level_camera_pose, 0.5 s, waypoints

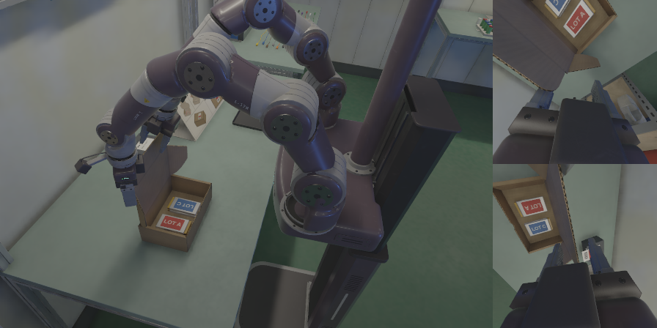R -233 604 728, -33 94 8, -92 -34 22, 50. L -270 646 578, -8 99 9, 31 11 -94, 70. Base. Camera 1679, 4 68 74, 100 -6 0
R442651432467594508408466522050 L433661395492599509531511406070 B500500500

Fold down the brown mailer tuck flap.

R443659432469595508408468523015 L432661394 B500501500
